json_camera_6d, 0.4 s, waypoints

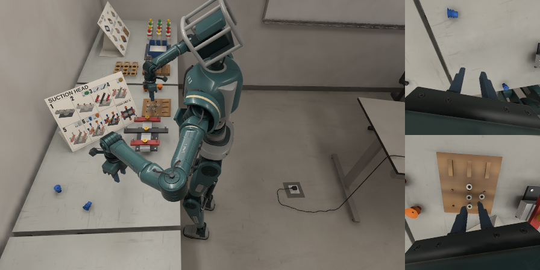R -312 -230 1612, -8 70 71, 36 69 -63, 25. L -344 169 1094, -7 69 72, 37 -65 66, 34. Base. Camera 1970, 7 -69 -72
{"right": {"position": [-0.312, -0.230, 1.612], "rotation": [0.931, -0.202, 0.303, 0.355, 0.690, -0.631], "gripper": 0.025}, "left": {"position": [-0.344, 0.169, 1.094], "rotation": [-0.928, -0.312, 0.206, 0.367, -0.654, 0.661], "gripper": 0.034}, "base": [0.000, 0.000, 0.000]}

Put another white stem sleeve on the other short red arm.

{"right": {"position": [-0.310, -0.218, 1.642], "rotation": [0.944, -0.179, 0.278, 0.321, 0.698, -0.640], "gripper": 0.025}, "left": {"position": [-0.345, 0.169, 1.094], "rotation": [-0.928, -0.312, 0.206, 0.367, -0.654, 0.662], "gripper": 0.034}, "base": [0.000, 0.000, 0.000]}
